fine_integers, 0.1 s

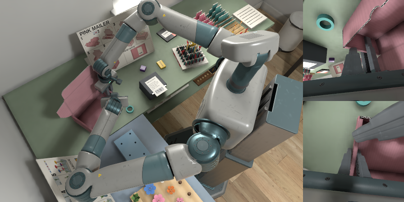R 623 0 28, 0 -1 -100, 18 98 -1, 14. L 561 18 86, 32 -59 -74, 87 49 0, 0. Base. Camera 162 520 1185, 17 -44 -88, -91 -41 3
62320,10,2813,-2784,-31285,94,1357,56124,1750,8634,12481,21238,-4871,0,0,0,0

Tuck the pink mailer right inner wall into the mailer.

62423,-23,2821,-2781,-31260,-25,2957,56166,1991,6878,12613,21548,-4646,13,0,0,-1
